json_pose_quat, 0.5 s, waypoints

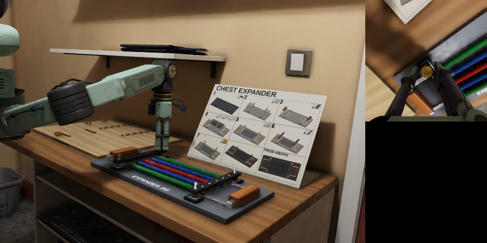R 611 -315 67, 0 0 -100, -59 -80 0, 36. Base. Camera -178 -1083 354, 75 64 -19, 66 -75 5
{"arm": {"position": [0.611, -0.315, 0.067], "rotation": [0.002, 0.950, -0.313, 0.000], "gripper": 0.036}, "base": [0.000, 0.000, 0.000]}

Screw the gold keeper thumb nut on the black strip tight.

{"arm": {"position": [0.610, -0.315, 0.067], "rotation": [0.001, 0.972, 0.236, 0.000]}}
